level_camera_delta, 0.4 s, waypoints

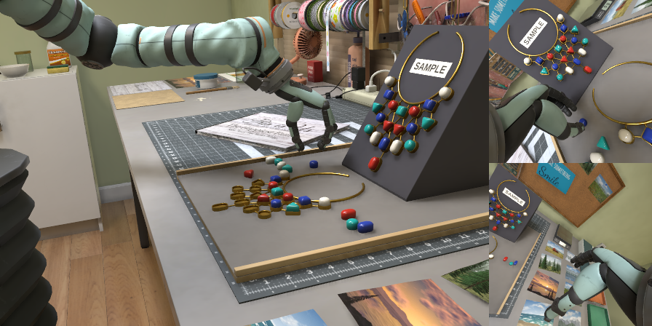R 23 -39 451, 0 100 0, 100 0 -10, 81, tips 13 -10 103, 18 89 104, 3 90 105. L 97 232 813, 0 100 0, -100 0 -5, 23, tips 13 -21 104, 18 -57 105, 3 -57 105. Camera 286, -2 30 95, 100 7 0

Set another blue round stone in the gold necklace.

R500500500 L503535504501498501501t500500500i500500500m500500500
